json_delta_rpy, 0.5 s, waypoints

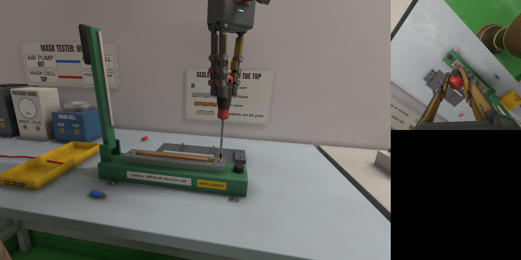R 446 -402 255, 1 0 -100, -55 84 0, 31. Base. Camera -34 -313 296, 96 -4 -29, -4 -100 3

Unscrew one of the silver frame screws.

{"arm": {"position": {"x": 1.1, "y": 6.7, "z": 0.6}, "rotation": {"roll": 0.5, "pitch": 0.4, "yaw": -70.2}, "grip": 0.00}, "base": {"forward": -0.1, "left": 0.0, "turn_left": 0.0}}
